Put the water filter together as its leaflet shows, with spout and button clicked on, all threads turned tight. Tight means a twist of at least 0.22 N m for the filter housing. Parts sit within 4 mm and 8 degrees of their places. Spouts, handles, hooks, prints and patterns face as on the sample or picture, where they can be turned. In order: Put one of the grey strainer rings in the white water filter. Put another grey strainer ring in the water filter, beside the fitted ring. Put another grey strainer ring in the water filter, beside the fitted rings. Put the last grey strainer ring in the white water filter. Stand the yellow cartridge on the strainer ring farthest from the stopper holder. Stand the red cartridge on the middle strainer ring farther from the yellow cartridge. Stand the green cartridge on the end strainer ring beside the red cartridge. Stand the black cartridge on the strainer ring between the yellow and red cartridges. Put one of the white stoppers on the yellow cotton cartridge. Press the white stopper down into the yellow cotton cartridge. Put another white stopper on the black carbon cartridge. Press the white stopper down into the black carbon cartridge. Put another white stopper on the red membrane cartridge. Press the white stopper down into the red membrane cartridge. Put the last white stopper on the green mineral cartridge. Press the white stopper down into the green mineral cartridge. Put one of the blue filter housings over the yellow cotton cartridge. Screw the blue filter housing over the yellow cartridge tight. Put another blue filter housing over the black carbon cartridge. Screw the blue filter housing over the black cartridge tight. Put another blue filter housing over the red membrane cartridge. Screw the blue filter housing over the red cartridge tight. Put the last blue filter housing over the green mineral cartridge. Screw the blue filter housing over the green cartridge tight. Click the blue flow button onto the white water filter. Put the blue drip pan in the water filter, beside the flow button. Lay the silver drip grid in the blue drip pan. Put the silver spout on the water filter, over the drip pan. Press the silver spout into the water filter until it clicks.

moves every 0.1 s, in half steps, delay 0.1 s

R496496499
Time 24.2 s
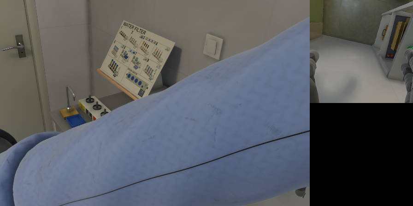C531 R592628382500600500425500566152t500408677i515590678m485590678e558501284

B498504505
B493514517
B487527533
B481539547
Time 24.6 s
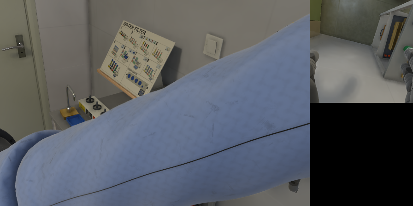C531 R587628389499600500423499564152t500408677i515590678m485590678e556501288

B476548558
B473553564
B472554566
R503500494 B475549561
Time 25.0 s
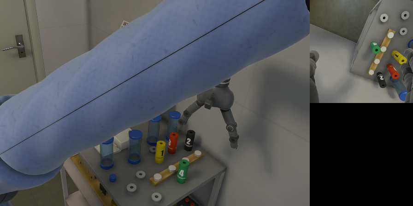C531 R551627427500600500413500550152t500408677i515590678m485590678e541501319

B479542552
B485531539
B491518522
hold
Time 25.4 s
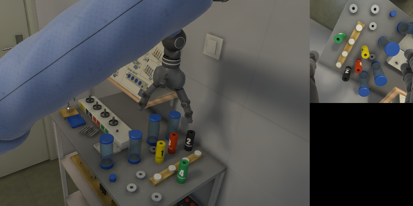C531 R521627451500600500407501537152t500408677i515590678m485590678e524501345

hold
hold
hold
hold
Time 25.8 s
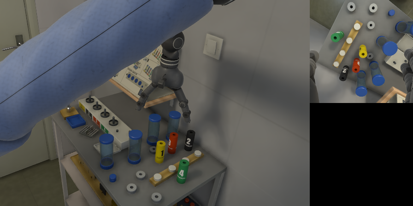C531 R521628451500600500407500537152t500408677i515590678m485590678e522501347

hold
hold
hold
hold
